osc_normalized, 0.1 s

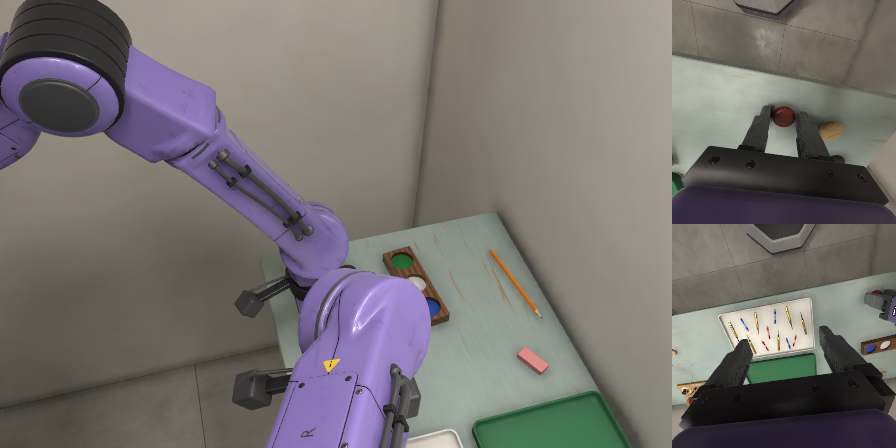R 485 -63 204, 0 0 -100, 0 100 0, 94. L 499 187 17, 0 0 -100, 0 100 0, 38. Camera 403 -309 807, 16 65 -74, 97 -25 -1

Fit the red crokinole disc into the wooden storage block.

[0.000, 0.000, 0.000, 0.000, 0.000, 0.000, -1.00, 0.000, 0.000, 0.000, 0.000, 0.000, 0.000, 0.39]
